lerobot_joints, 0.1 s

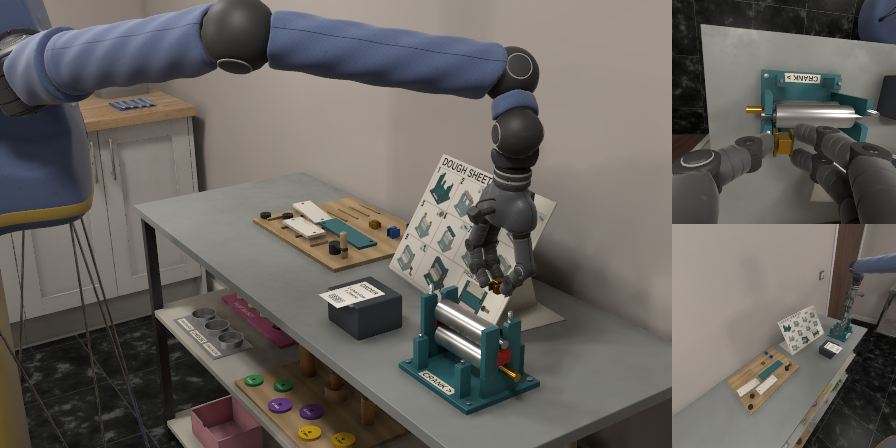R joints 112 51 -139 48 -77 38 -21, 819 -803 221, -1 14 -99, -25 96 14, 17, tips 0 -21 176, 15 19 177, -15 18 178. Torso joints 748. Base. Camera 196 -2004 812, 26 90 -34, 96 -28 -3
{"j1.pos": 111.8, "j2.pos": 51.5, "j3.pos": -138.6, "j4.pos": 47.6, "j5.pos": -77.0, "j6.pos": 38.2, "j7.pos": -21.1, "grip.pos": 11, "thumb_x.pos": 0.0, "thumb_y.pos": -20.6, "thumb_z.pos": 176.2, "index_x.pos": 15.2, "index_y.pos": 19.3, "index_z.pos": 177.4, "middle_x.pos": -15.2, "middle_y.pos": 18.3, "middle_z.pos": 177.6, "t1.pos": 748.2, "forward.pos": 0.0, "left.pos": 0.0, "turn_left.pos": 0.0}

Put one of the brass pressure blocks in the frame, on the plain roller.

{"j1.pos": 107.3, "j2.pos": 47.4, "j3.pos": -144.7, "j4.pos": 39.7, "j5.pos": -75.3, "j6.pos": 47.6, "j7.pos": -24.9, "grip.pos": 1, "thumb_x.pos": 0.0, "thumb_y.pos": -12.7, "thumb_z.pos": 172.6, "index_x.pos": 15.2, "index_y.pos": 14.0, "index_z.pos": 175.3, "middle_x.pos": -15.2, "middle_y.pos": 12.3, "middle_z.pos": 175.5, "t1.pos": 748.7, "forward.pos": 0.0, "left.pos": 0.0, "turn_left.pos": 0.0}
